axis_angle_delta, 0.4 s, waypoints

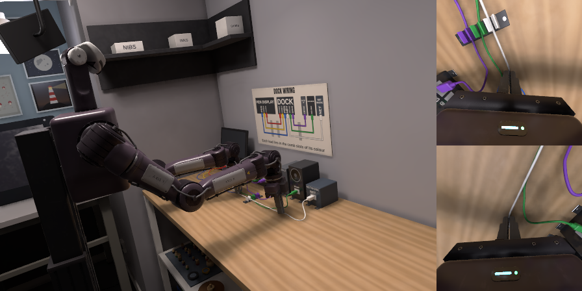R 652 -165 23, 5 -8 -100, 83 56 0, 3. L 618 139 23, 4 6 -100, -94 34 -2, 3. Base. Camera 70 -1085 554, 36 91 -22, 91 -40 -15

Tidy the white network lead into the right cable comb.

right position: -0.4 -0.1 -0.5; rotation: -0.91 -0.40 0.08 0.3; gripper: 0.0
left position: -0.5 0.0 -0.4; rotation: 0.97 0.13 -0.18 0.3; gripper: 0.0
base: 0.0 0.0 0.0
